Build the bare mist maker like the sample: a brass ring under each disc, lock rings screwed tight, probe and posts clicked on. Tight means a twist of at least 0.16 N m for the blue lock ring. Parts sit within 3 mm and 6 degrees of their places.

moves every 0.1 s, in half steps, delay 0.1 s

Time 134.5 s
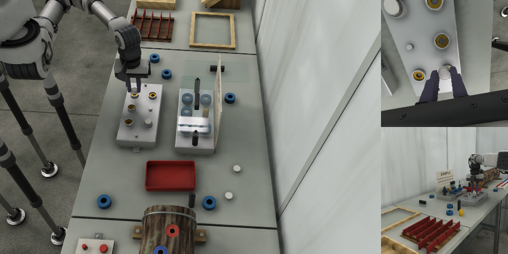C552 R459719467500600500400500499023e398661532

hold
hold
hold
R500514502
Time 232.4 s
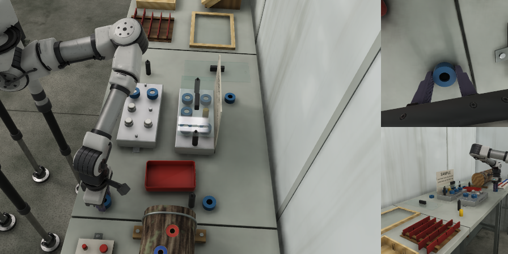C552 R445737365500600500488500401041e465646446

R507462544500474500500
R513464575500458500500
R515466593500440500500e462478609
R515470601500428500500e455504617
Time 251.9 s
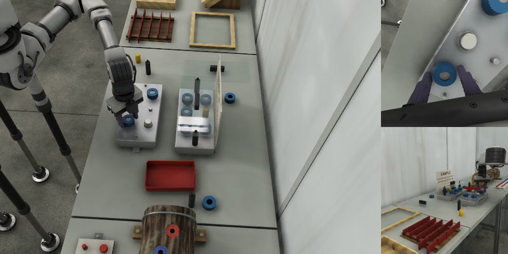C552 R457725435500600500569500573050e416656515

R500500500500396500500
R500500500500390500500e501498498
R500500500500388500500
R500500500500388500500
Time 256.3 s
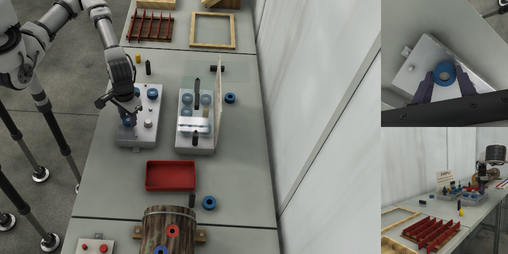C552 R457726436501600500431501572041e416653515

R500500500500608502500
R500500498500598500500
R500500498500588500500
R500500498500578502500
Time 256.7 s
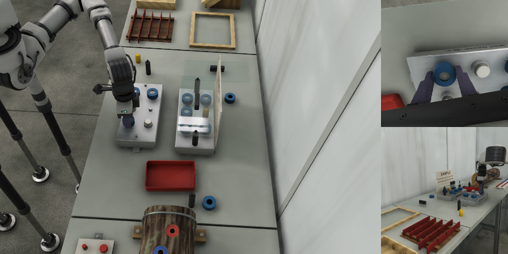C552 R457726436501600500499500600041e416654515

R500500498500570502500
R500500498498560500500
R500500500500548500500
R500500500500530500500
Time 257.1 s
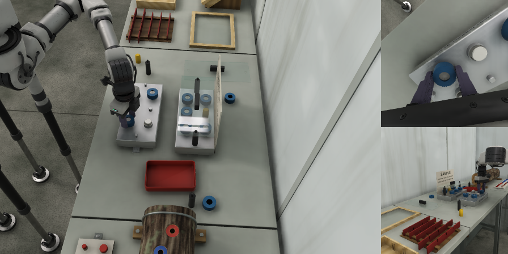C552 R457726436500600500545500589042e416655515

R500500498500514500500
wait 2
R500500500500502500510
R500500500500502500509
hold
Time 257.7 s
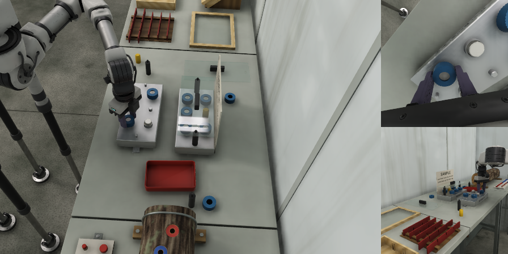C552 R457726436500600500553500585042e416655515

hold
hold
hold
hold
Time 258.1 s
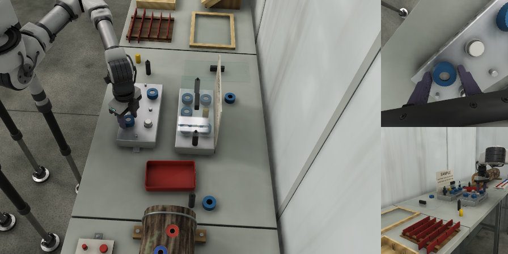C552 R457726436500600500554500584051e416655515

hold
R500484500
R503468497500496500504
R520468482500482500500
R543478464500466500500
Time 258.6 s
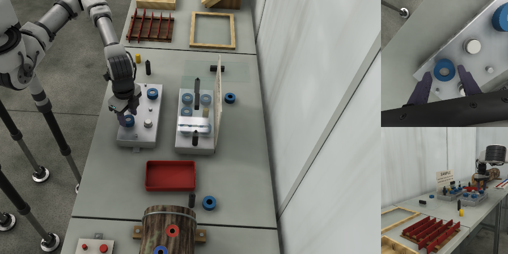C552 R458721435500600500551500586051e416653514

R565488448500448500500
R579494437500430500500
R582498432500418498500
R584500431501412498500
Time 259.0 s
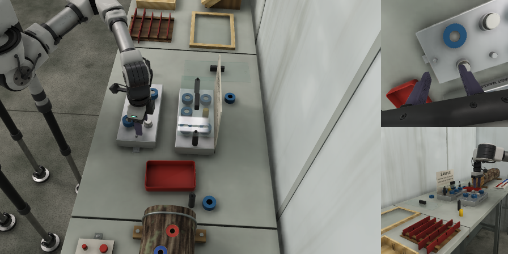C552 R472719423500600500510500599055e431650505

R586500431501406498500
R586500431501400498500
R584500431500398498500
R582500434500396498500
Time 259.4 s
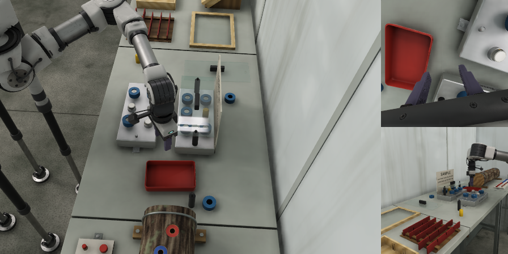C552 R490719408500600501442499582055e447648488

R582500434500396498500
R584500433500396498500
R586500431500398498500
R584502431501402498500
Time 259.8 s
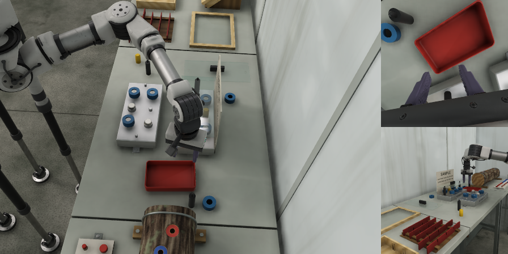C552 R508719393499600500402499518055e458648470

R578508427501406498500
R571514422501412496500
R549526417499422496500
R527536419500432498500
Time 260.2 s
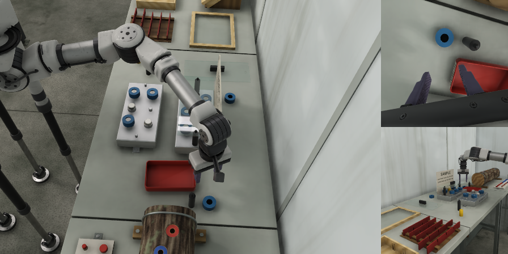C552 R524721377499600500412500452055e465651447

R509538438500452498500
R498528459500470498500
R496516483500486498500
hold
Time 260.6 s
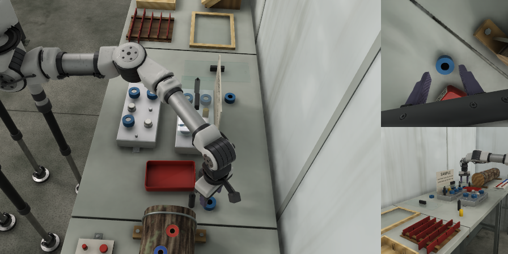C552 R526727365499600500432500426055e467656432

hold
R498500500500500500500
hold
R500500500
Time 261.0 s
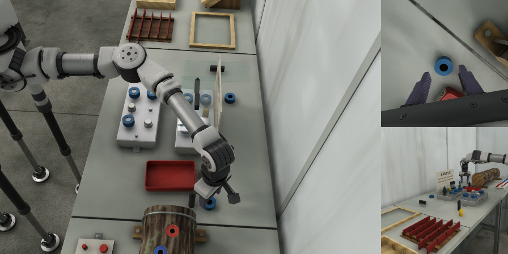C552 R525728365500600500433500426055e467657432

R502502501
R503518503
R503534503
R500542502
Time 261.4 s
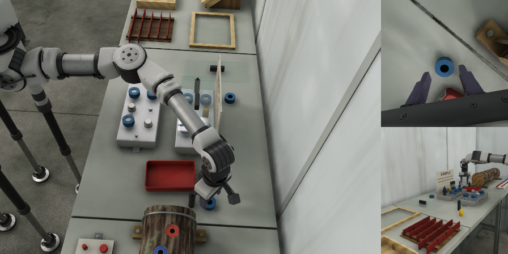C552 R526730365500600500433500426055e467657432

R500542500
R500528500
R500512500
hold
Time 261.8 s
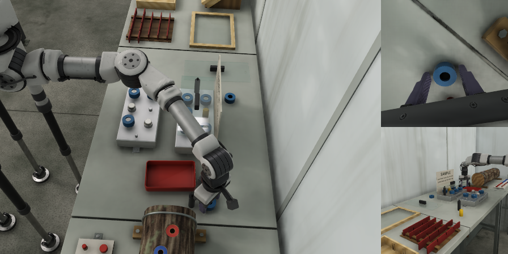C552 R526737365500600500433500426055e468662432

hold
R500500502500500500481
hold
R500500500
hold
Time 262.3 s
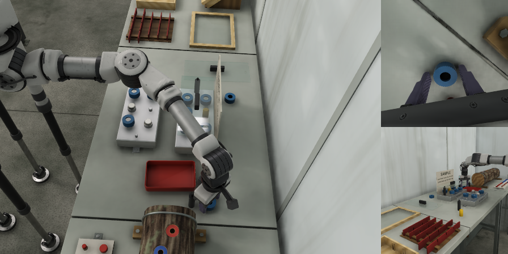C552 R526738365500600500433500426054e468662432

hold
hold
R500500500500500500493
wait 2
R500480500500492500500
R499460502500478500500
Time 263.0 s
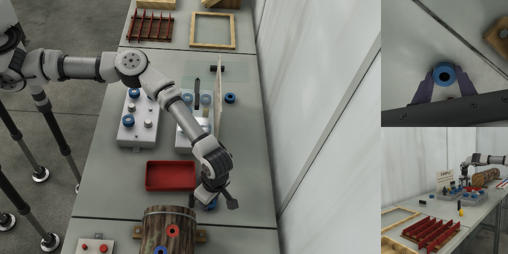C552 R526737365500600500433500426041e468662432

R488436511500448500500
R479426522500418500500
R468434537500402500500
R458452546500396500500
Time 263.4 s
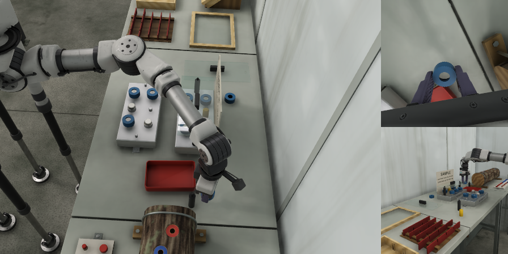C552 R523724369500600500473500404041e467653436

R453472551500394500500
R452486553500394500500
R450494556500394502500
R450498556500392502500e477476564
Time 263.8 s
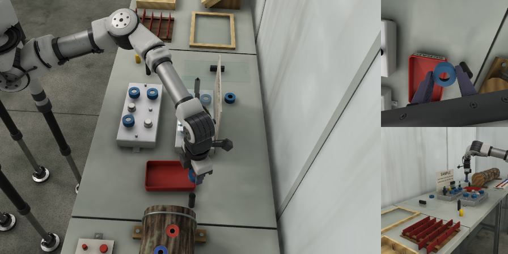C552 R512718380501600500549499413041e463642450

R448500556500392500500e477494572
R445502559500394500500e474502577
R441500567500396500500e465488575
R434500572500402502500e455472573
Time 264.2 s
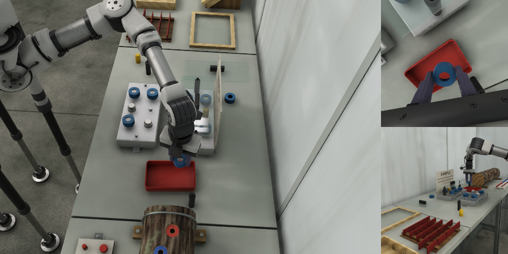C552 R501718393501600500597499474041e457638466

R429500578500436502500e449490583
R426500581500472502500e442498589
R426500583e434490583
R426500583e430504584
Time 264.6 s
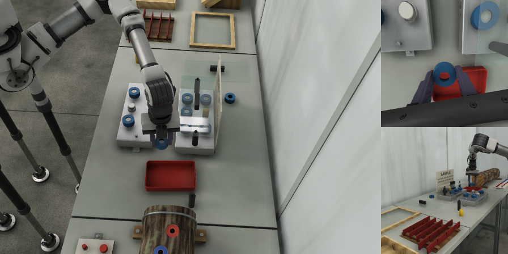C552 R485718410500600500599500514041e446635484

R426500583e425524587
R432500583e419516578
R458500577
R485500564
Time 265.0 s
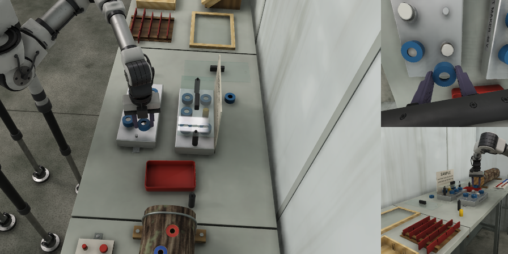C552 R470718428500600500599500514041e429637502

R515500542
R532500519
R526500504
R510500499
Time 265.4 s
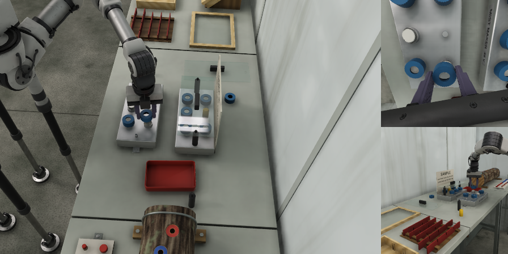C552 R473718435500600500599500514041e423638506

hold
hold
R498514500500500498500
R498526499
R500526498
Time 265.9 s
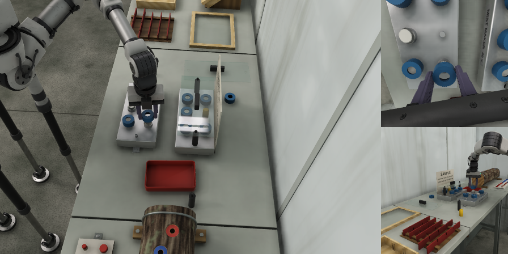C552 R474719435500600500599500514041e424638506

R500520500
R500514502
R500512500
R500510500
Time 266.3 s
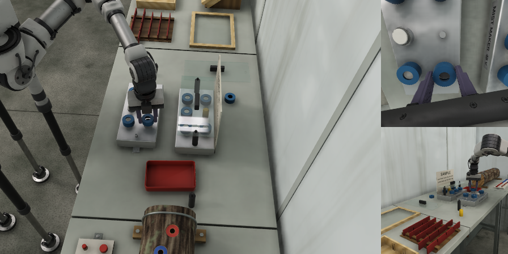C552 R474724435501600500599499513041e425640506

R500508500498504500500
R500504500498524500500
R500504500500552500500
R500504500500580500500
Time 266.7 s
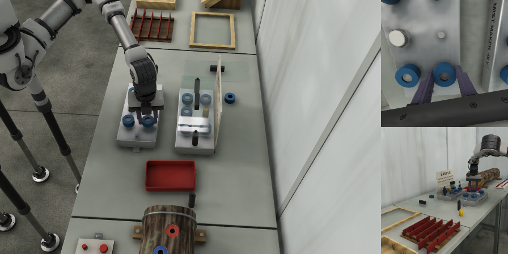C552 R474725435501600500600499506041e425641506

R500504500500602500500
R500504500500612500500
R498504500500612500500e498526509
R498504500500612500500
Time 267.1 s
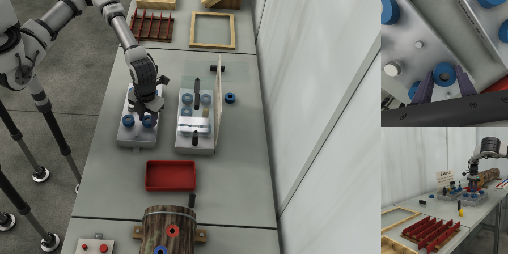C552 R474725435501600500581499441041e425644507

R498504500500614500500
R498504500500614500500
R498504500500614500500
R498504500500614500500
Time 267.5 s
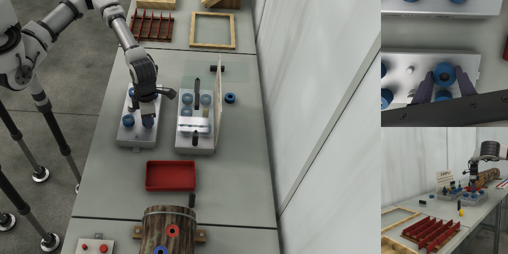C552 R474725435501600499511499401041e425648509

R498504500500612500500
R499504502500612500500
R499504502500614500500
R499504502502614500500
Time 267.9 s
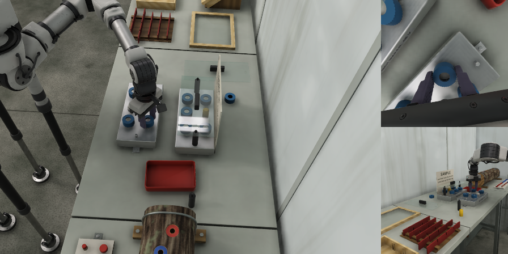C552 R474725435501600499434500425041e425651509

R499504502502612500500
R499504502500612500500
R499504502502614500500
R500504502502614500500
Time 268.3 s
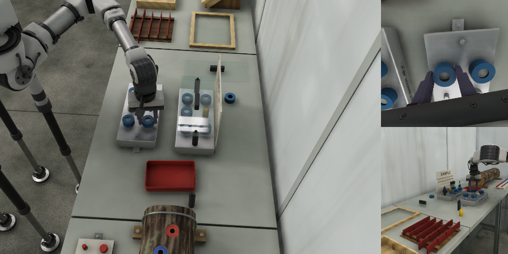C552 R474725435501600499400501499041e425653510

R500504502500614500500e499518504
R500504502500614500500
R500504502500612500500
R500504502500612500500
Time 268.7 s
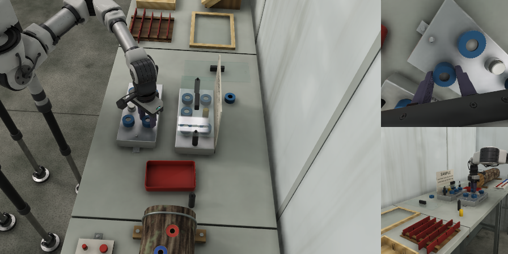C552 R474725435501600500433501574041e425655510

R500504502500614500500
R500504502500614500500
R500504500500614500500
R500504500500612500500
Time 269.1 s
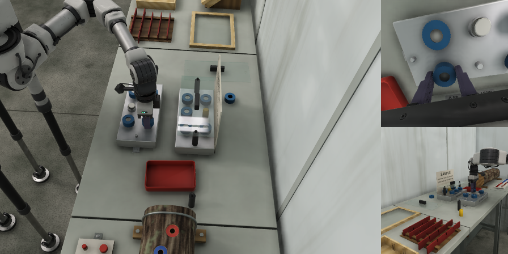C552 R474725435501600500509500600041e425657510

R500502500500606500500
R500502500500568500500
hold
hold
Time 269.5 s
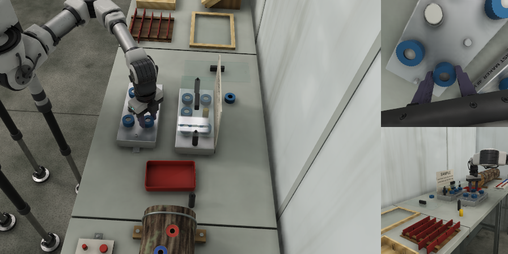C552 R474725435501600500571500570041e425657510

hold
R500502500500502500510
hold
hold
hold
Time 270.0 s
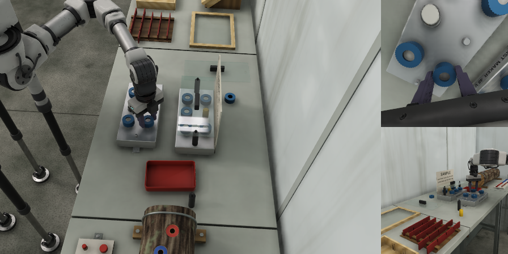C552 R474725435501600500572500569041e425657510

hold
hold
R500500500500482500500
R500498500500454500500
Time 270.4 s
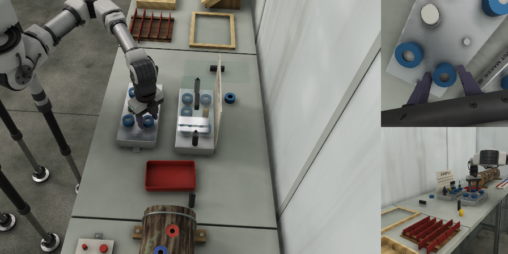C552 R474725435501600500573500569051e425658510

R500496500500424500500e500502500
R500498500500402500500
R500500500500392500500
R500500500500390500500
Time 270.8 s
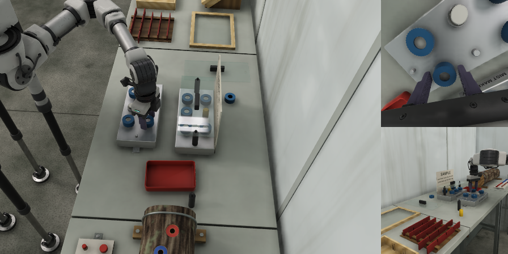C552 R474725435501600500529500596051e425658510

R500500500500388500500
R500500500500388500500
R500500500500388500500
R500500500500388500500
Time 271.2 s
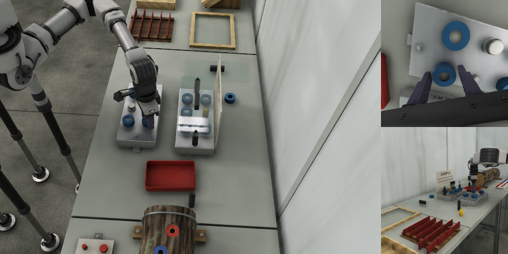C552 R474725435501600500449501586051e425655510

R500500500500388500500
R500500500500388500500e500498500
R500500500500388500500
R500500500500388500500
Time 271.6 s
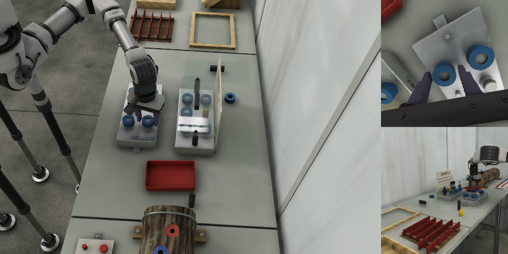C552 R474725435501600500402501519051e425653510

R500500500500388500500
R500500500500388500500
R500500500500388498500
R500500500500388498500
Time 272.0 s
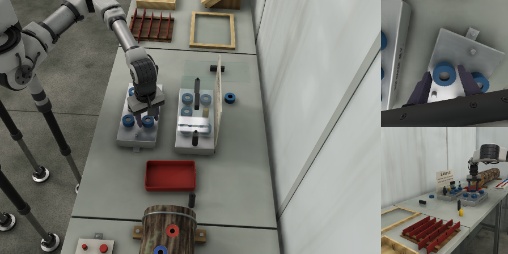C552 R474725435500600500420500440051e425651509

R500500502500388500500
R500500500500388500500
R500500500500388500500
R500500500500388500500e500492498
